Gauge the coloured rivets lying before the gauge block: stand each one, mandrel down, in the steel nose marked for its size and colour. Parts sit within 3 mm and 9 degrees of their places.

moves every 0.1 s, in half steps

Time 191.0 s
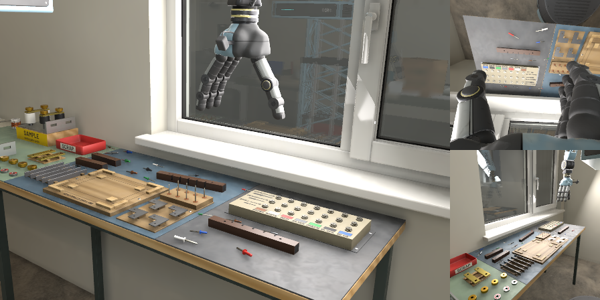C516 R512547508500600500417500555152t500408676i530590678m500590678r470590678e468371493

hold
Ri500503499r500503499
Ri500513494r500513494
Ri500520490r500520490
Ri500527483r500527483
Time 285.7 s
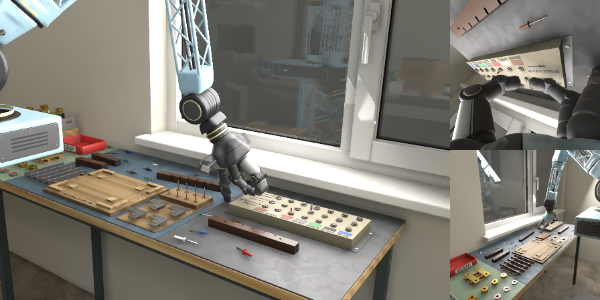C516 R525611539556582490461538584015t500480658i530625657m500518660r470625657e460444525

R501500514
R499500516
R499500516
R500500512
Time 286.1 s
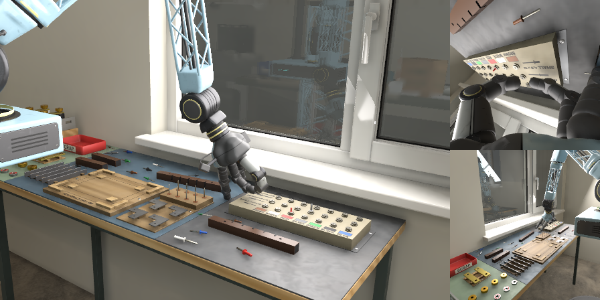C516 R525611543557582490460538584015t500480658i530625657m500518660r470625657e460444527

R501500506
R502498502
R499488496
R496476487
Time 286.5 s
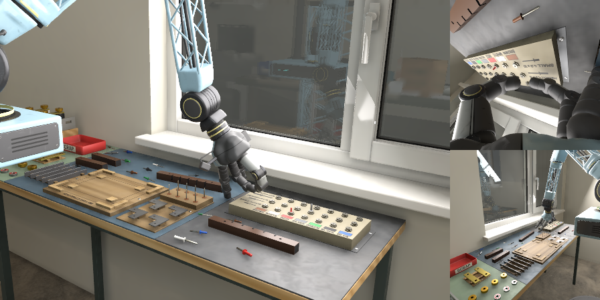C516 R525610543556582490461538584015t500480658i530625657m500518660r470625657e459444527

R500468486
R506464491e472472497
R509464496
R509466497
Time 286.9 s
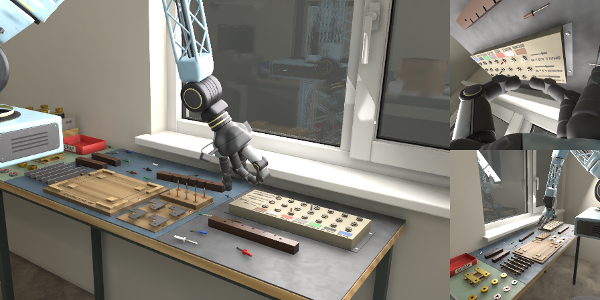C516 R526603541557582490460537584015t500480658i530625657m500518660r470625657e454438526

R505478497
R502492498
hold
hold
R506508513
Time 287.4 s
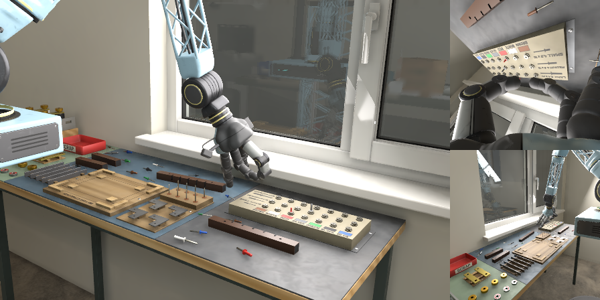C516 R527601540556582490461538584015t500480658i530625657m500518660r470625657e452436525

R509518528
R509524538
R508526536
R507526528
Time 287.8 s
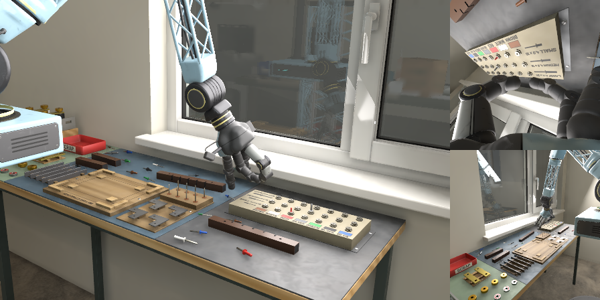C516 R528605547556582490461538584015t500480658i530625657m500518660r470625657e454441530

R505530519
R503528515
R502522511
R497512504
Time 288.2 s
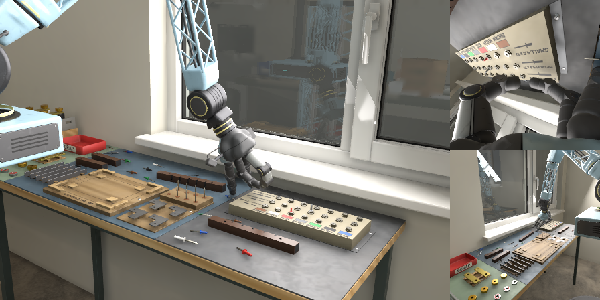C516 R529611550556582490461538584015t500480658i530625657m500518660r470625657e458446533

R493504495
R488498490
R486500487
R488500490
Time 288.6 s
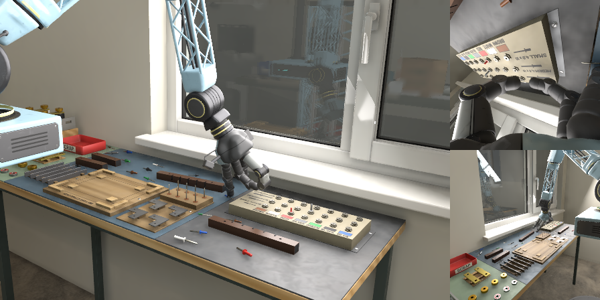C516 R527611549556582490461537584015t500480658i530625657m500518660r470625657e458445532

R491500492
R495500495
R497498495
R499488494
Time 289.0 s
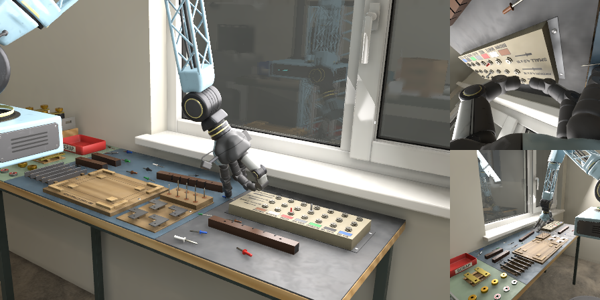C516 R526611547557582490461537584015t500480658i530625657m500518660r470625657e458445531

R499476492
R494470487
R491470484
R492480486
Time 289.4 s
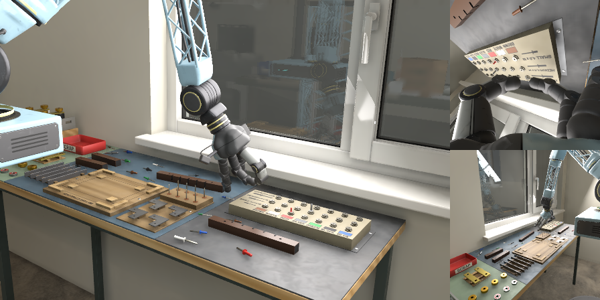C516 R525606545557582490461537584015t500480658i530625657m500518660r470625657e455440529

hold
hold
hold
hold
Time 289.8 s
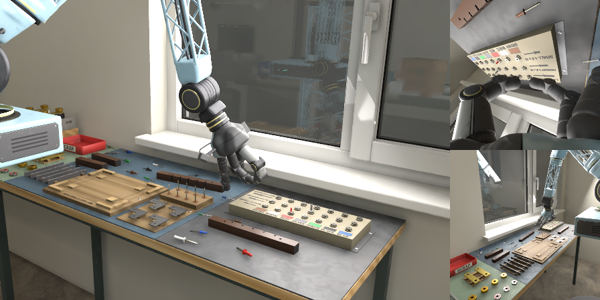C516 R525605544557582490461538584015t500480658i530625657m500518660r470625657e454439528

R503502509
R505508517
R505518519
R503526517
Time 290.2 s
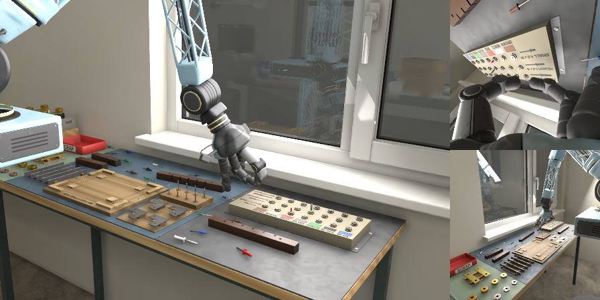C516 R525607547556582490460538584015t500480658i530625657m500518660r470625657e455441530

R504528513
R504524511
R500512502
R495504493
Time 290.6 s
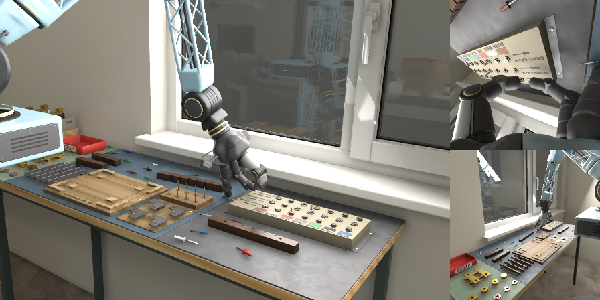C516 R526611549556582490461538584015t500480658i530625657m500518660r470625657e458445532

R494498487
R492500486
R494500489
R494500491
